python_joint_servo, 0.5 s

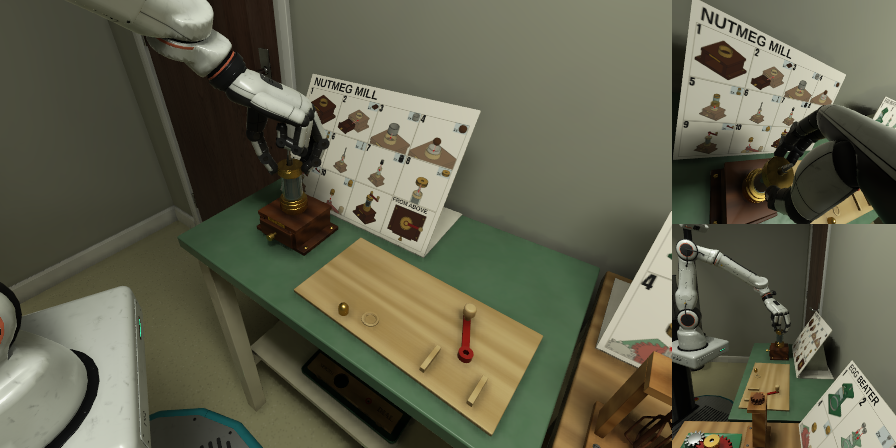R joints -39 -1 120 -56 51 65, 514 257 171, 1 1 -100, 98 -21 0, 43, tips 22 36 176, 34 100 178, 9 100 178, -14 61 79, -31 60 72. Torso joints 453. Base. Camera 330 -362 513, 33 72 -61, 90 -43 -2
arm.servo_j([-0.686, -0.019, 2.096, -0.976, 0.889, 1.140])
arm.gripper.move(0.043)
arm.move_thumb(0.022, 0.036, 0.176)
arm.move_index(0.034, 0.100, 0.178)
arm.move_middle(0.009, 0.100, 0.178)
arm.move_ring(-0.014, 0.061, 0.079)
arm.move_little(-0.031, 0.060, 0.072)
torso.move(0.453)
base.move(0.000, 0.000, 0.000)

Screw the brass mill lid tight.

arm.servo_j([-0.770, 0.300, 1.702, -1.132, 1.709, 1.588])
arm.gripper.move(0.028)
arm.move_thumb(0.024, 0.064, 0.168)
arm.move_index(0.032, 0.083, 0.174)
arm.move_middle(0.008, 0.086, 0.173)
arm.move_ring(-0.015, 0.060, 0.079)
arm.move_little(-0.031, 0.059, 0.073)
